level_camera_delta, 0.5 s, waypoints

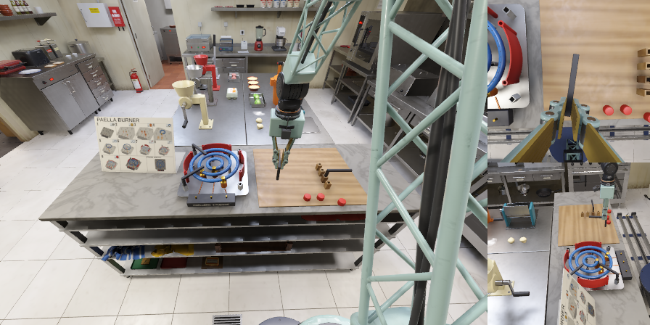R 160 544 604, 1 100 0, 99 -1 -13, 11. Camera 726, 0 67 75, 100 0 0

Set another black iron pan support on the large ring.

R372497498500426502489
